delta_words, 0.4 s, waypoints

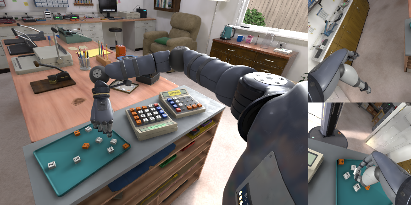R -149 458 472, 0 100 0, 24 0 -97, 7, tips 15 31 124, 15 61 126, 7 45 63, -10 42 56, -22 42 51. L -258 240 -26, 0 100 0, 98 0 -19, 96, tips 15 12 123, 21 -106 124, 4 -106 125, -13 -107 122, -28 -104 102. Base. Camera 534, 3 55 84, 100 -6 0

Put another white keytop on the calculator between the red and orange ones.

R right 37 away 25 cw 18 close 7t501516495i502485495m500500500r499501499l501499500 L right 0 B500500500
